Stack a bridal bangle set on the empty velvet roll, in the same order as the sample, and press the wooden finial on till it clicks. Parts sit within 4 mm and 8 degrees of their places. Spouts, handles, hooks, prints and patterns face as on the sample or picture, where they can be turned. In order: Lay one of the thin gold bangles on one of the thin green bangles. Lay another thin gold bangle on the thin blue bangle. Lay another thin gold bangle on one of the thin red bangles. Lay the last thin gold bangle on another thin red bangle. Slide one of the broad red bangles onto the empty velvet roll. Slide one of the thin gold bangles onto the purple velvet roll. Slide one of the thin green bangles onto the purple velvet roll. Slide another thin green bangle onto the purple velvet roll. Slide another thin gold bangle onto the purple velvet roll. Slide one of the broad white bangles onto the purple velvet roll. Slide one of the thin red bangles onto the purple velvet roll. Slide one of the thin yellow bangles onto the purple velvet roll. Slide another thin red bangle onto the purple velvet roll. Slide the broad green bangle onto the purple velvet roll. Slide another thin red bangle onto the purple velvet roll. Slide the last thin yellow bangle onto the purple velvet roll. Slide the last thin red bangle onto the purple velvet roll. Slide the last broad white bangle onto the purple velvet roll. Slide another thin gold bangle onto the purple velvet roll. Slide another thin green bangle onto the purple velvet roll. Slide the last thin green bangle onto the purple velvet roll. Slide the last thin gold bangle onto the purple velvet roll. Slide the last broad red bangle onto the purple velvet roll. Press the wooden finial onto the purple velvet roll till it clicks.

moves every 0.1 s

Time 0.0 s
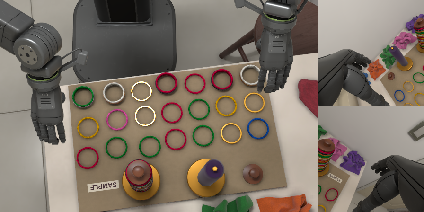C576 R452752308500600500501500400081t513490603i518589604m503590605r489590602l476588586e389705375 L559739332500600500499500600081t513510603i518411604m503410605r489410602l476412586e588710424

R499499501 L499499501
Lm500501500
Li498500500m500516499r500509501l500502501
Li497500500m500537488r500536496l502520506
Li496500500m501547468r502554473l505545497
Li497500500m502535463r502544457l506551473
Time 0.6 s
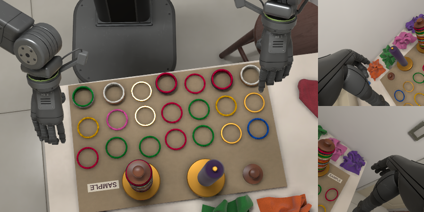C576 R452752308500600500501500400081t513490603i518589604m503590605r489590602l476588586e389705375 L559739332500600500499500600065t513510603i514411604m504455584r490458588l479446589e588710424

Lr502520462l503532461
Ll502510471
Lm500501494l501501488
Lr500499496l501500495
R499498501 L499497502m500500497r500500498l500500498
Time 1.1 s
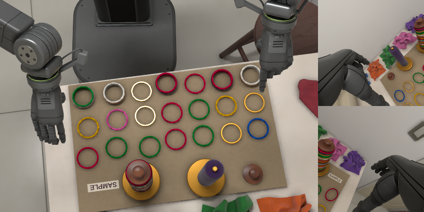C576 R452752308500600500501500400081t513490603i518589604m503590605r489590602l476588586e389705375 L559739332500600500499500600061t513511603i513411604m505464563r491466557l482468552e588710424

R499492501e500493499 L499491502r500500498l500500498e500492499
R499483502e500484499 L499483501r500500499l500500499e500483499
R499475502e500476500 L499475501e499475499
R499469502e501474500 L498469502e498472499
R499469501e501474500 L498469502e498472499
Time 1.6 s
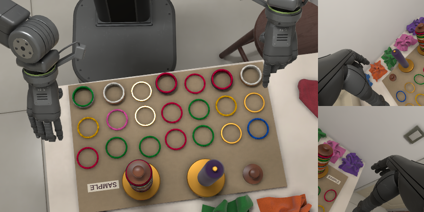C576 R452742308500600500502500400081t513490603i518589604m503590605r489590602l476588586e389698375 L559729333500600500499500600061t513511603i513411604m505464563r492467556l482468551e588703424

R499472501e501475499 L499472501e499473499
R498474501e500475499 L499474501e499474499
R498475501e500476499 L499474501e499474499
R499475501e500476499 L499475501e499475499
R499475501e501476499 L499475502e499475499
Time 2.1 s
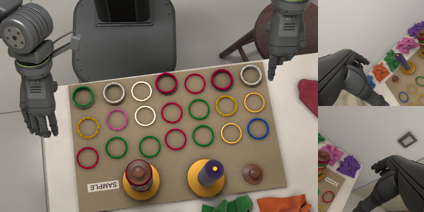C576 R452731308500600500502500400081t513490603i518589604m503590605r489590602l476588586e389686375 L559717332500600500499500600061t513511603i513411604m505464563r492467556l482468551e588691424

R499476501e501476499 L499476502e500476499
R499481501e500477498 L499480501e501477499
R499489502e500485498 L499488501
hold
hold
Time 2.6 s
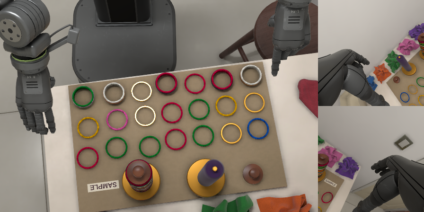C576 R452725308500600500501500400081t513490603i518589604m503590605r489590602l476588586e389678375 L560711332500600500499500600061t513511603i513411604m505464563r492467556l482468551e588683424

hold
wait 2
L499500502
L505506502500497501500
L517518501501491502500
R499499501 L532535502503484504500
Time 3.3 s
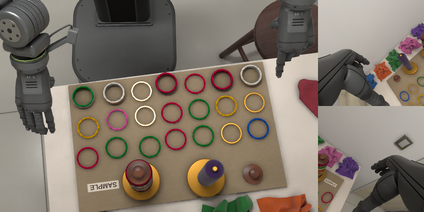C576 R452725308500600500501500400081t513490603i518589604m503590605r489590602l476588586e389678375 L563715332498600501492499600061t513511603i513411604m505464563r492467556l482468551e590685424

L544556504505478505500
L549577508506473507500
L545597512507469508500
L533615514507468508500e519570504
L514624512504471507500e514580500
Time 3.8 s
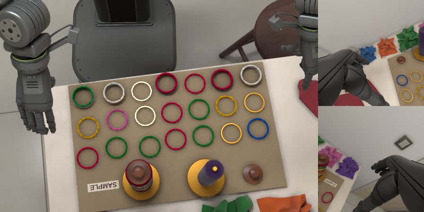C576 R452725308500600500502500400081t513490603i518589604m503590605r489590602l476588586e389678375 L582756336483598507451486586061t513511603i513411604m505464563r492467556l482468551e598707427

L491621506499478504500e505586494
L467609498493485502500e496588490
L444595493488490503500e487591488
L423578488483494506500e478588486
L407559487480498508500e470581484
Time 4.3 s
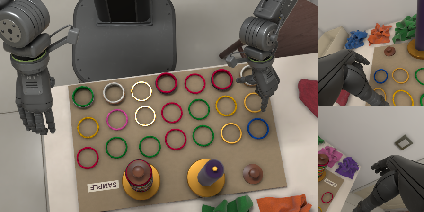C576 R452725308500600500501500400081t513490603i518589604m503590605r489590602l476588586e389678375 L562801333476596489436493577061t513511603i513411604m505464563r492467556l482468551e596745423

L398539488479501511500e465571483
L396520491478503513500e462560484
L403505494479503514500e463549485
L416496498482503513500e467538487
L434491501486503511500e474528490
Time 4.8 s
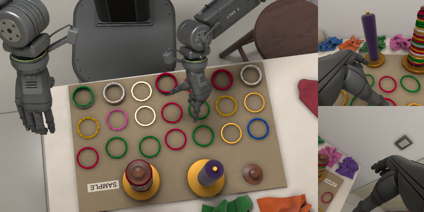C576 R452725308500600500501500400081t513490603i518589604m503590605r489590602l476588586e389678375 L519807329458583463439505579061t513511603i513411604m505464563r492467556l482468551e580771416

L456492502490503508500e482518494
L477495502e491509497
L492497501
hold
L500499501500500501500
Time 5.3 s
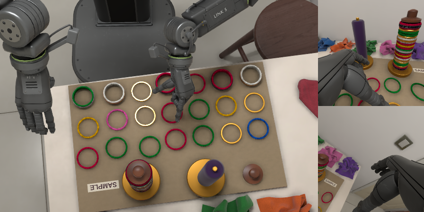C576 R452725308500600500501500400081t513490603i518589604m503590605r489590602l476588586e389678375 L511805329453578459440506580061t513511603i513411604m505464563r492467556l482468551e576776415

hold
Lt500499500i500501500
L506503499500500499500t500494501i500506501
L515507495501500498500t500491499i499511497
L524512492503500496500t500488495i500514490
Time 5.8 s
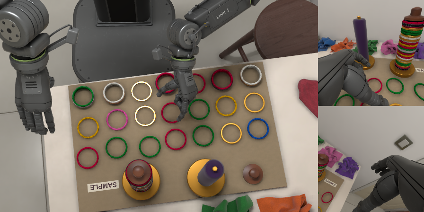C576 R452725308500600500501500400081t513490603i518589604m503590605r489590602l476588586e389678375 L514807328454579459440506580048t513503604i513421603m505464563r492467556l482468551e577775415

L529515490505501494500t500487488i500513487
L531516489507501492500t500489488i501510490
L532517488508502491500t501489492i501510496
L532518489509502490500t501490496i501510499
L531519489509502489500t501490499i500505500
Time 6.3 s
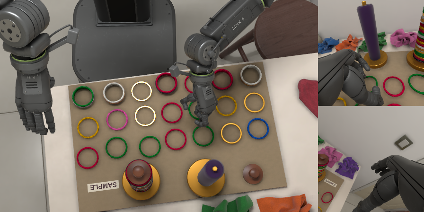C576 R452725308500600500501500400081t513490603i518589604m503590605r489590602l476588586e389678375 L529815322463588470443504582021t514485591i514439592m505464563r492467556l482468551e581770413

L529519489509501488500t500496499i500505500e501492486
L528519488509501488500
L528518488509501488500
L528517489509502489500t500499500
L530516489509502489500t500498500
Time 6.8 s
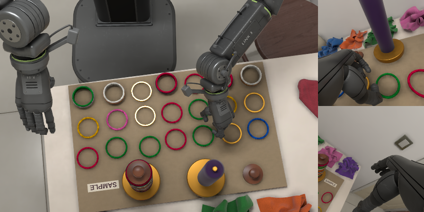C576 R452725308500600500501500400081t513490603i518589604m503590605r489590602l476588586e389678375 L542825317479597484446502584016t514481590i514442592m505464563r492467556l482468551e580767407

L531516489509502489500t500497500
L532516489508501489500t500498499i501504498m500500499r500500499l500500499
L532515489507501489500t500501500i500501500m500499500r500499500
L529514490506501490500t500500501i500499500
L525514491505501492500t500499501
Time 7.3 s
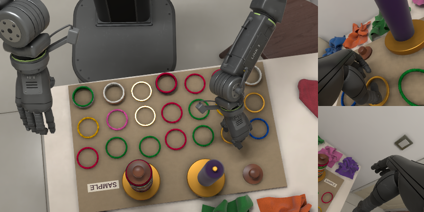C576 R452725308500600500501500400081t513490603i518589604m503590605r489590602l476588586e389678375 L557832312495600496448501586014t514480591i514443591m505463562r492466556l482468550e578767401

L519514493504501494500i500499500
L512514494503501496500
L506511497m500501500
Lr500501500
L500501500
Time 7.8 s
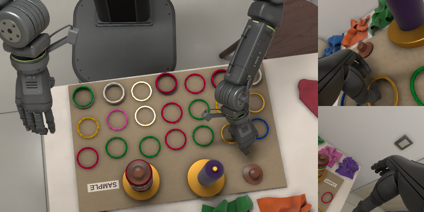C576 R452725308500600500501500400081t513490603i518589604m503590605r489590602l476588586e389678375 L562837310500600500449500586013t514478591i514442591m505464563r492466556l482468550e575768398

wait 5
L499498502
hold
hold
L499499501
hold
hold
hold
L500501501
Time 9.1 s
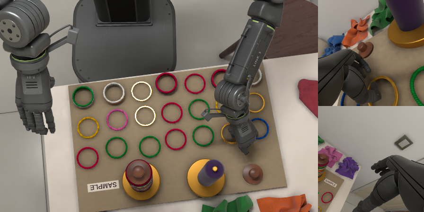C576 R452725308500600500501500400081t513490603i518589604m503590605r489590602l476588586e389678375 L562837310500600500449500586013t514478591i514442591m505464563r492467556l482468550e575768398

L501503500
L501504500
L501504500
L500504501
L500505501
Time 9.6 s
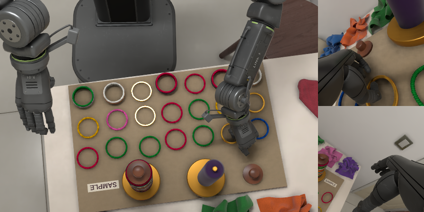C576 R452725308500600500501500400081t513490603i518589604m503590605r489590602l476588586e389678375 L562839310500600500449500586013t514478591i514442591m505464563r492467556l482468550e574769398

L499505501
L499505501
L499504501
L499499501
hold
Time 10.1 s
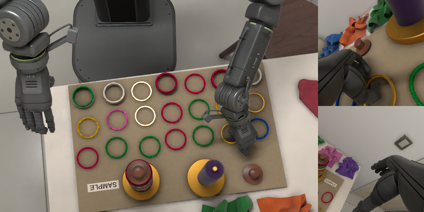C576 R452725308500600500501500400081t513490603i518589604m503590605r489590602l476588586e389678375 L562841310500600500449500586013t514478590i514442591m505464563r492467556l482468550e573769398

Lt501500500
hold
Li500500501
hold
Lt500498500i500502501
L500500501500500499500t500495500i500505500
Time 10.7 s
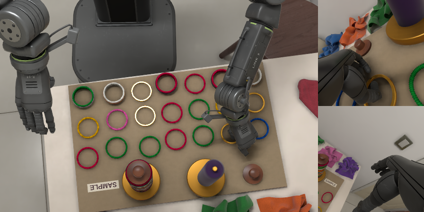C576 R452725308500600500501500400081t513490603i518589604m503590605r489590602l476588586e389678375 L562840310500600500449500586011t515477591i514443592m505464562r492467556l482468550e573769398

L500501501
Li501505500
L499501502i501505500
Lt500499500i501505500
Lt500499500i500505500
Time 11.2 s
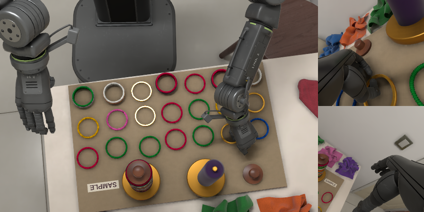C576 R452725308500600500501500400081t513490603i518589604m503590605r489590602l476588586e389678375 L563841310501600500449501586003t515473590i516450591m505464562r492467556l482468550e573770398

Lt500498500i500504500
Lt500497500i500504500
Lt500497500i501504500
Lt500496500i501504500
Lt500496500i501504500
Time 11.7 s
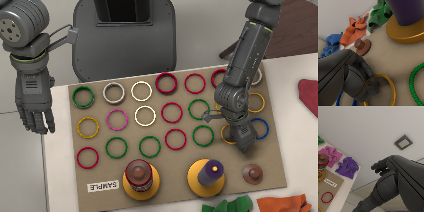C576 R452725308500600500501500400081t513490603i518589604m503590605r489590602l476588586e389678375 L563841310501600500449501586000t515470591i516455591m505464562r492467556l482468550e573770398

Lt500500499i499500500
L500499501t500498498i500502498m500500499r500499498
L499496501t500497498i500503498m500500497r500500497l501500498
L496487501
L489478500m500500497r500500498
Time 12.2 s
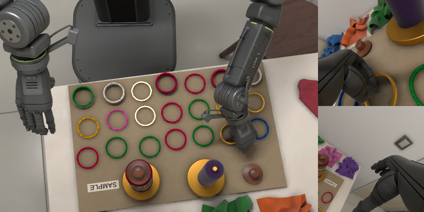C576 R452725308500600500501500400081t513490603i518589604m503590605r489590602l476588586e389678375 L562838310500600500449500586000t515469590i516455591m505464560r492467553l482468548e574769398

L480477499t501496499i501504499m500500497r500500498l501500498
L471483498r500500498
L460494497i501504498m500500497r500500498l500500498
L454504496
L462512497
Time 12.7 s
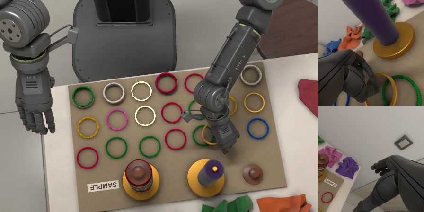C576 R452725308500600500501500400081t513490603i518589604m503590605r489590602l476588586e389678375 L546835308500600500449500586000t515469590i516456592m505464556r492467551l482468546e570771395

L475515498t500496498m500499498r500499498l500499499
L488511500
hold
hold
hold
hold
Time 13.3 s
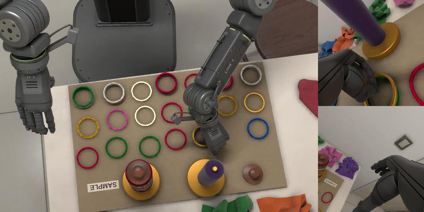C576 R452725308500600500501500400081t513490603i518589604m503590605r489590602l476588586e389678375 L542838308500600500449500586000t515469590i516456592m505463554r492466549l482467545e565774393

L500500501t500497499i500503498r500499499l500499499
Lt500499500i500501500r500499500l500499500
Lt500501500i500499500r500501500l500500501
Lt500501500r500501500l500501501
L499498501t500502500i500498500
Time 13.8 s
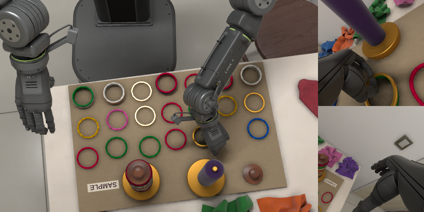C576 R452725308500600500501500400081t513490603i518589604m503590605r489590602l476588586e389678375 L542839308500600500449500586000t515470591i516455592m505463554r492466549l482466545e565774393

L500496501t500503500i500497500
L503489503t500506500i499493500m500500501r500500501
L508484507t500508500i499490500m500501504r500500503l500500501e513491503
L519485515499498500500t500506500i499492500m500500505r500501503
L531490523499497500500i499495500m500500505r500501503l500500501
